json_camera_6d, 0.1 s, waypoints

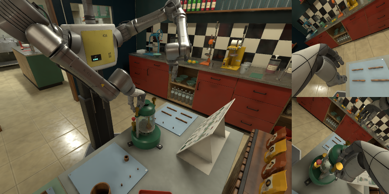R -51 62 748, 0 88 48, 62 -38 69, 20, tips 16 33 134, 26 69 135, 7 68 135, -11 46 60. L 192 -131 954, 0 87 49, -29 47 -84, 33, tips 14 -26 134, 25 -75 136, 7 -75 135, -11 -44 72. Base. Camera 700, 0 -88 -48
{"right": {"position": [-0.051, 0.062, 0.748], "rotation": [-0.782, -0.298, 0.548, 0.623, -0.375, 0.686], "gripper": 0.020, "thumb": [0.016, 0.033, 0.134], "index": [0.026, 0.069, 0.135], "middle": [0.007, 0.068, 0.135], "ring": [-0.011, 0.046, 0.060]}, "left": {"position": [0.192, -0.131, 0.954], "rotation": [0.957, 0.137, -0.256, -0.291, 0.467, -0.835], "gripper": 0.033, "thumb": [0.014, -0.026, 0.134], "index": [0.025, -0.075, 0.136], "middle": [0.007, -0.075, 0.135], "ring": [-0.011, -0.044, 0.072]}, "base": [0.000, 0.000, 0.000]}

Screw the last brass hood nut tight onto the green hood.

{"right": {"position": [-0.050, 0.062, 0.748], "rotation": [-0.592, -0.380, 0.711, 0.806, -0.293, 0.515], "gripper": 0.005, "thumb": [0.017, 0.048, 0.129], "index": [0.025, 0.063, 0.133], "middle": [0.006, 0.062, 0.132], "ring": [-0.011, 0.045, 0.061]}, "left": {"position": [0.192, -0.131, 0.954], "rotation": [0.957, 0.137, -0.256, -0.291, 0.467, -0.835], "gripper": 0.033, "thumb": [0.014, -0.025, 0.134], "index": [0.025, -0.076, 0.136], "middle": [0.007, -0.074, 0.135], "ring": [-0.011, -0.044, 0.072]}, "base": [0.000, 0.000, 0.000]}
